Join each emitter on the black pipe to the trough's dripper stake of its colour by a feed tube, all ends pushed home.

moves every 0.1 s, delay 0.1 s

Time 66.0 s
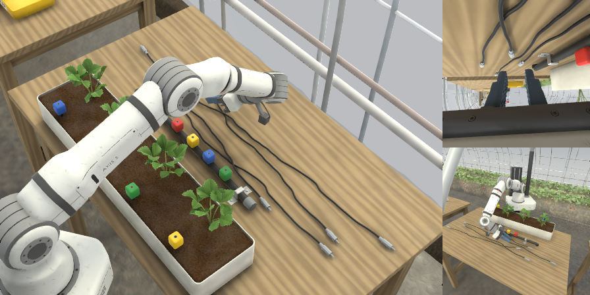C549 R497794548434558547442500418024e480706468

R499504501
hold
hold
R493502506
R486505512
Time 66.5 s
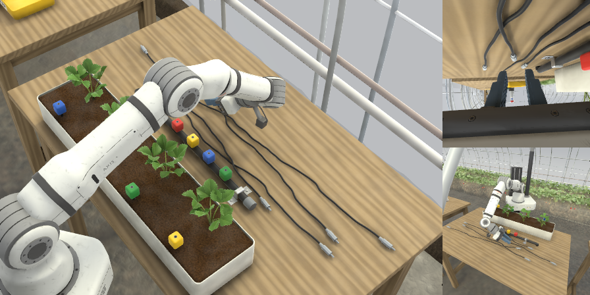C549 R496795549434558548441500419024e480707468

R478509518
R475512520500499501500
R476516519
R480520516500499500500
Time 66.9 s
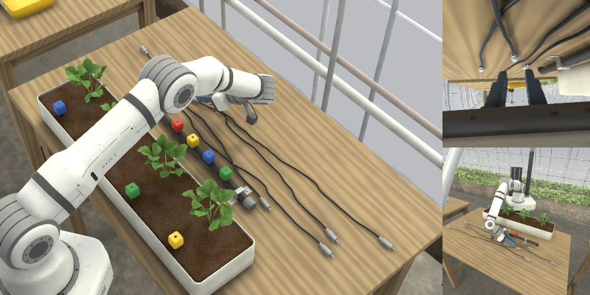C549 R486800557433557548442500419024e476710474

R487518510
R494514506
R498508502
hold
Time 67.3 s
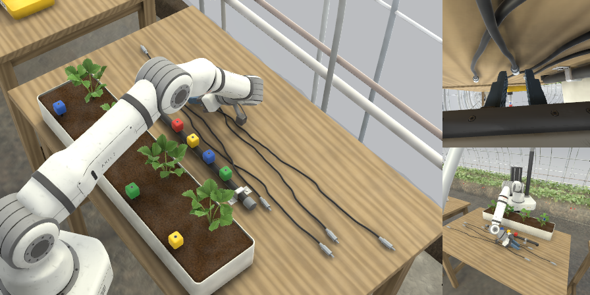C549 R483807560433557547442500418024e475715476

hold
R500500500500500500475
hold
hold
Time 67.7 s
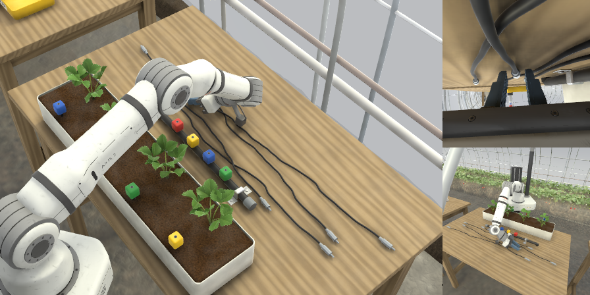C549 R483807560433557547442500418022e475715477

hold
hold
hold
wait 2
R501488498500500498500
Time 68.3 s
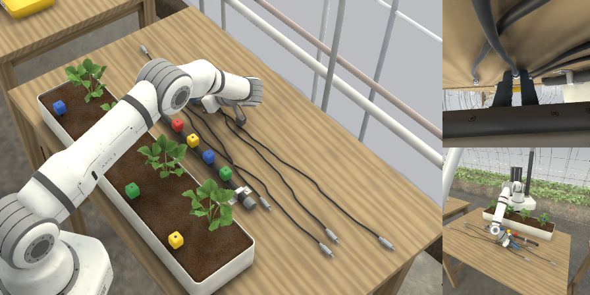C549 R483807560433557547442500418011e475715477

R502476496500501495500
R503463493500502490500
R505458489500503485500
R507453485499504482500
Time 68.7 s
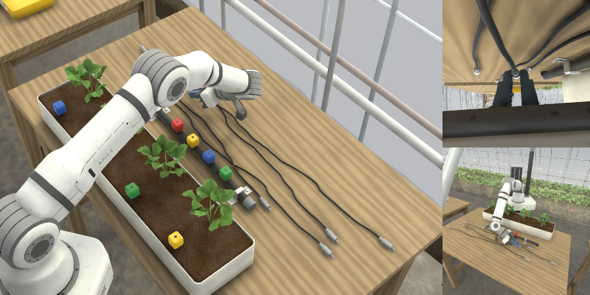C549 R484794557442565549441508420011e471698472

R508452481499505481500
R509455478498506482500
R511458475498508482500
R512461472497509482500
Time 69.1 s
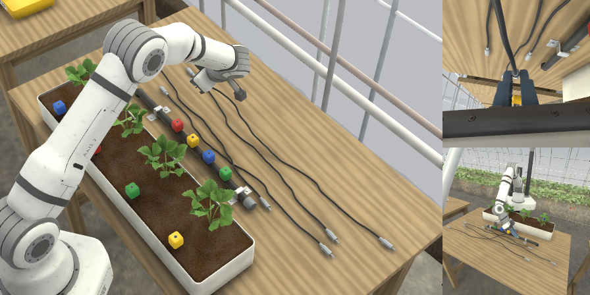C549 R487778550462577551438520424011e460673461

R512464470496509483500
R512469468494510484500
R513474466493510485500
R513479464491511486500
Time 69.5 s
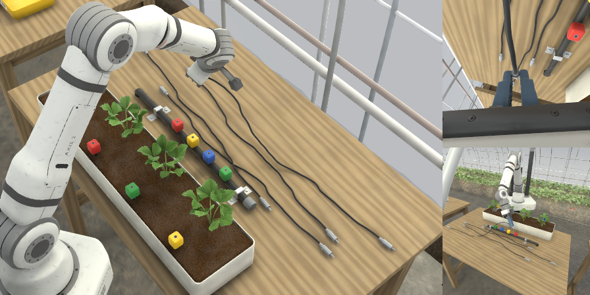C549 R492764538489586550434531431011e449657448

R513484463489511487500
R512490463487511489500
R512495463486511490500
R511501464485511492500
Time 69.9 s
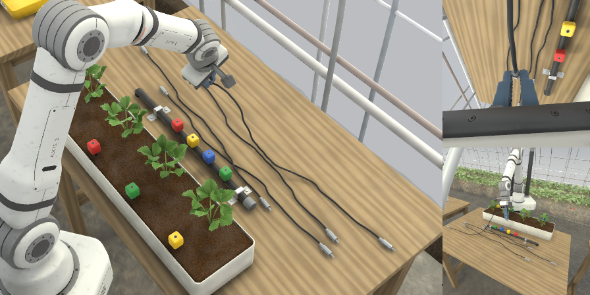C549 R497758522511593536430533437011e441650441

R510505465483511493500
R510509466482510494500
R510512467482509495500
R509516469482508495500
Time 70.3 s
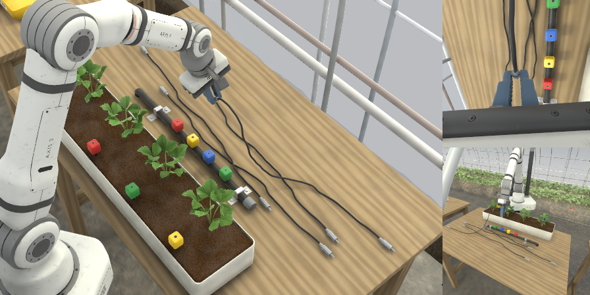C549 R501760508523596512424526440011e440650441

R507518471481507496500
R506520473481506496500
R506522475481506497500
R505525477480505497500
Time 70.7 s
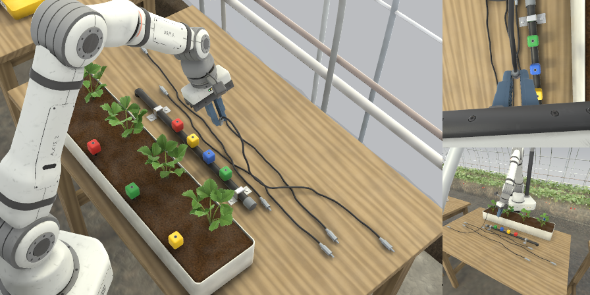C549 R504767496529595484420515442011e444655448

R504527479480505497500
R503528482482504497500
R503528485484503498500
R502526491490502499500
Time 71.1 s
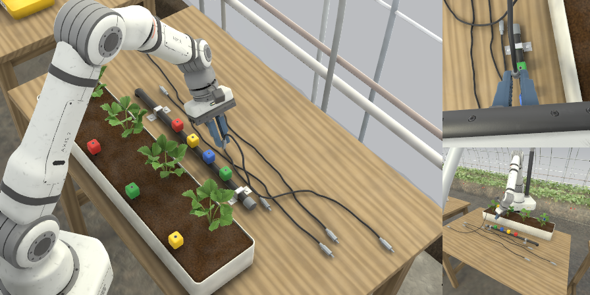C549 R506779488530586458416503445011e450665459

R501523496
R500514498
hold
hold
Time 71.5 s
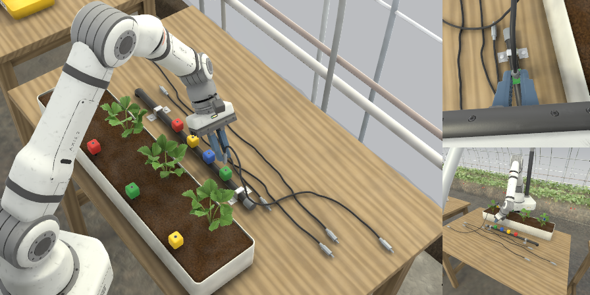C549 R506786486530583453416500446011e453669462

hold
hold
hold
hold
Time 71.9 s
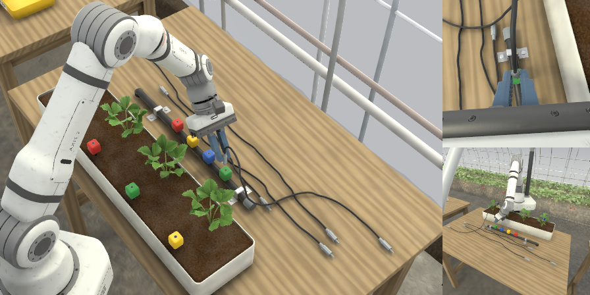C549 R506786486530583453416500446011e452669462

hold
hold
hold
hold
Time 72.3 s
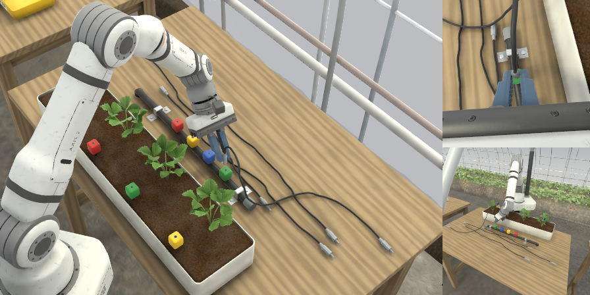C549 R506786486530583453416500446011e452669462

hold
hold
hold
hold
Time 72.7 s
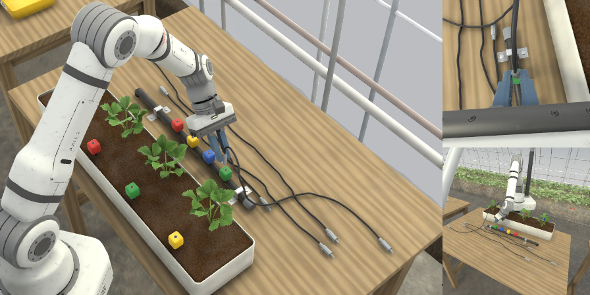C549 R506786486530583453416500446011e452669462

hold
R501507500499500499500
R503514500
R503514500
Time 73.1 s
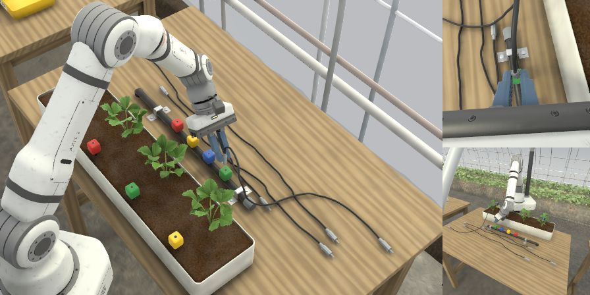C549 R506788486530582452416500446011e453671464

R501508500
R500506499
R500508500
R500510500
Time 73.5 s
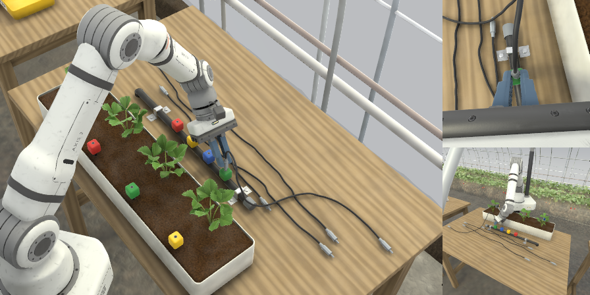C549 R507792486531582452416500446011e455672465

R500513499501499501500
R500516498503499502500
R500519498503500503500
R500519498
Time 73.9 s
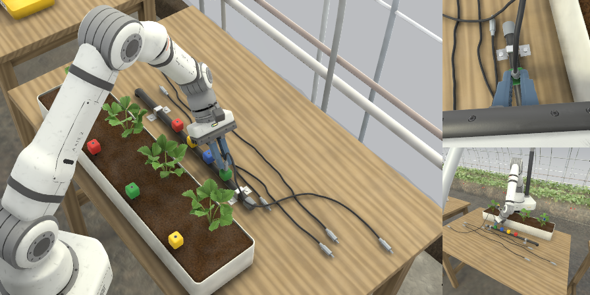C549 R507793486532583453416501446010e455673465

hold
hold
hold
hold
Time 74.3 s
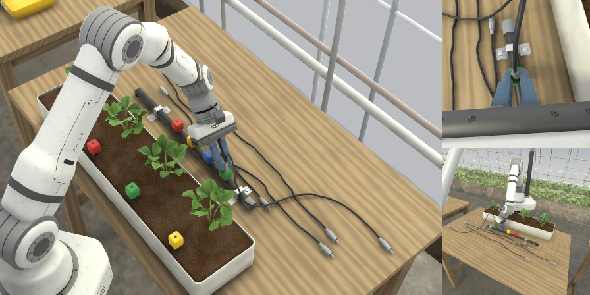C549 R507794486531583453416501446011e455674466

R500508499501500502500
R500502499500500501500
R500499500
R500497500499500500500
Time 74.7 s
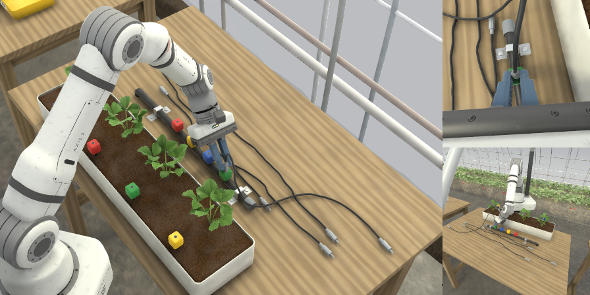C549 R507794486531582452416500446011e455673465

R500496500
hold
hold
R500499499500500500500
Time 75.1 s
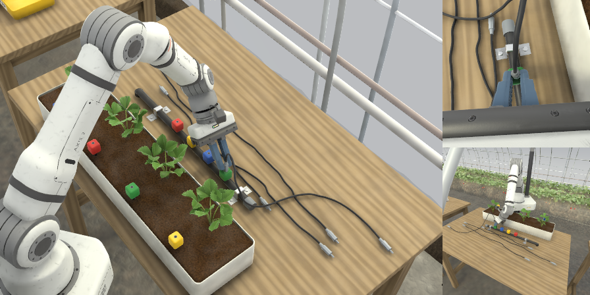C549 R507794486530582452416500446011e455673465

hold
hold
hold
R500500500500500500500
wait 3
R500500500500500500514
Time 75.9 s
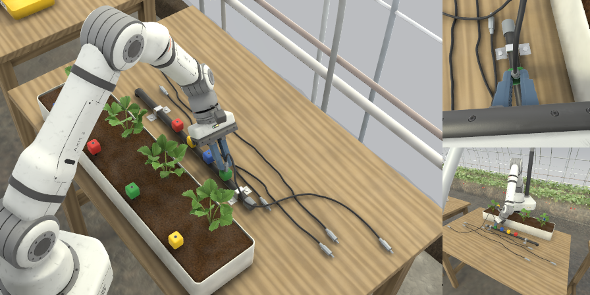C549 R507794486530583452416500446011e455673465

hold
hold
hold
R499497500
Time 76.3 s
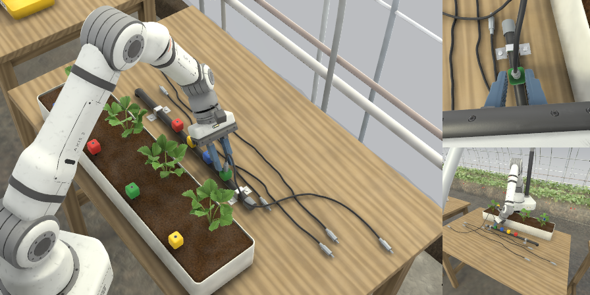C549 R507794486530583452416500446025e455673465

R496488504498498501500
R494479507496494504500
R495472505493488509500
R499469498491483514500
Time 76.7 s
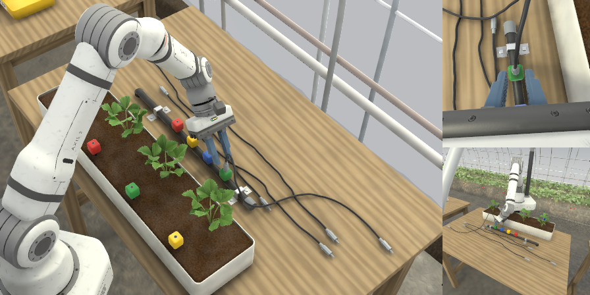C549 R505787488529582451421492439025e452670464

R505469492489480518500
R510470489488478519500
R514473486487478519500
R517475484487478518500
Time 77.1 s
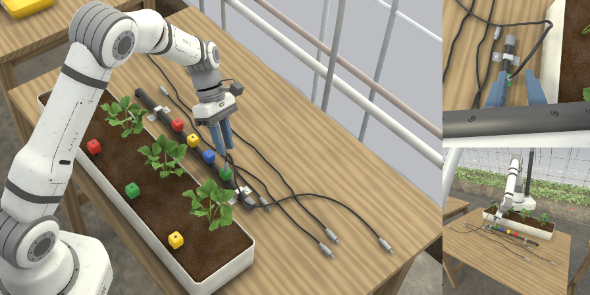C549 R510773483523580445452460422025e453666459

R521478482488478518500
R524481482488478519500
R527483481488478519500
R529486480487478518500
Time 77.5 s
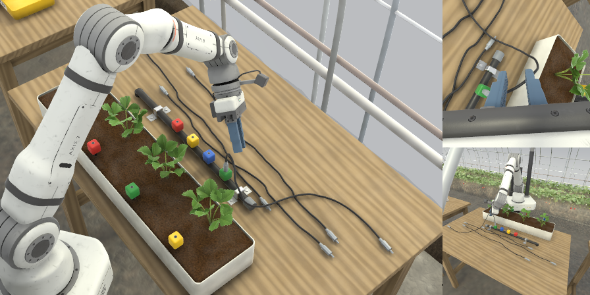C549 R518767477521577440486441420025e457666455

R531489480487478518500
R533492481488478518500
R536495481488478519500
R537497481488478518500
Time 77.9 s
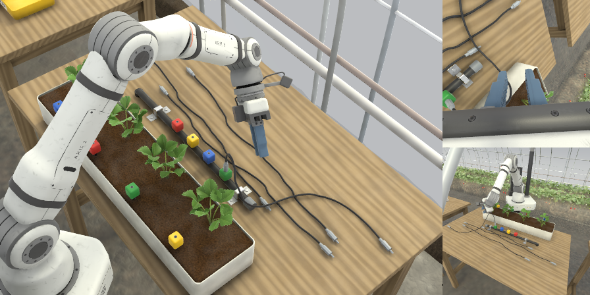C549 R532763469521572434527430433025e463669453

R538501482487478518500
R539503482488478518500
R540506483488478519500
R541508484488477519500
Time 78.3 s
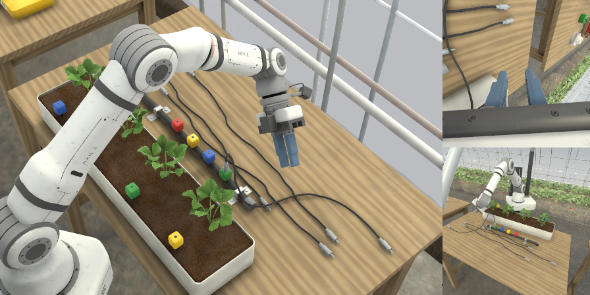C549 R548764461524566429562433459025e472676452

R542512485487477518500
R543515486488478518500
R543518487488478518500
R543521488488477518500
